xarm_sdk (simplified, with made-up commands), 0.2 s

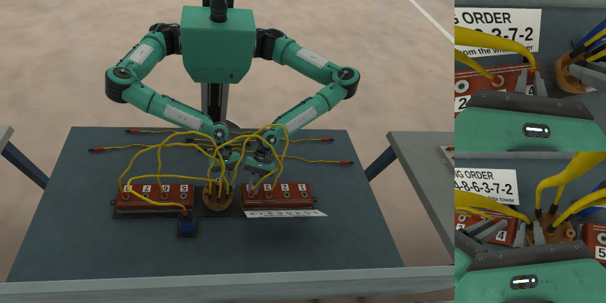R 714 43 124, 65 21 -73, 31 -95 0, 14. L 717 137 96, 68 -22 -70, -30 -96 1, 15. Base. Camera 1135 -39 945, -58 8 -81, 4 100 7
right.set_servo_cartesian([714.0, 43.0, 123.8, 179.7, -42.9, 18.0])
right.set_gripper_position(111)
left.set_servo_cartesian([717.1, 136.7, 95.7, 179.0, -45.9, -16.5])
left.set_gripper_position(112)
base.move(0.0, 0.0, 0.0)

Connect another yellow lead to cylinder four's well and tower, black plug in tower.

right.set_servo_cartesian([714.0, 42.5, 103.6, 179.9, -40.4, 17.9])
right.set_gripper_position(1)
left.set_servo_cartesian([716.0, 136.9, 73.9, 179.2, -43.3, -16.6])
left.set_gripper_position(0)
base.move(-0.1, 0.2, 0.0)
